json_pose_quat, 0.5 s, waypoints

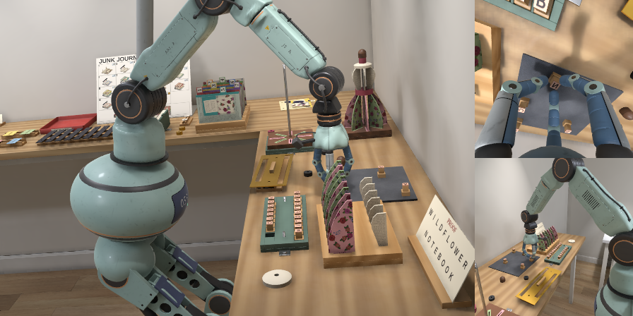R 482 -105 45, 0 1 -100, 9 100 1, 22, tips 0 -19 147, 17 10 147, -16 10 146. Base. Camera 525 -1549 604, -18 93 -31, 98 16 -11
{"arm": {"position": [0.482, -0.105, 0.045], "rotation": [0.002, -0.046, -0.999, -0.003], "gripper": 0.022, "thumb": [0.000, -0.019, 0.147], "index": [0.017, 0.010, 0.147], "middle": [-0.016, 0.010, 0.146]}, "base": [0.000, 0.000, 0.000]}

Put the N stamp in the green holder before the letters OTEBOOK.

{"arm": {"position": [0.482, -0.105, 0.040], "rotation": [0.001, -0.044, -0.999, -0.003], "gripper": 0.011, "thumb": [0.000, -0.012, 0.147], "index": [0.012, 0.007, 0.147], "middle": [-0.011, 0.007, 0.146]}}
